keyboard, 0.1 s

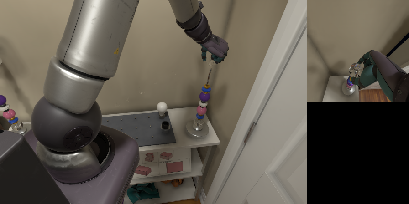R 237 331 671, 8 91 41, 98 1 -21, 27, tips 14 17 124, 15 74 125, 6 46 63, -10 43 56, -22 42 51. Base. Camera 765, 0 64 77, 100 0 0

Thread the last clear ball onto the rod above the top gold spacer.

> x15
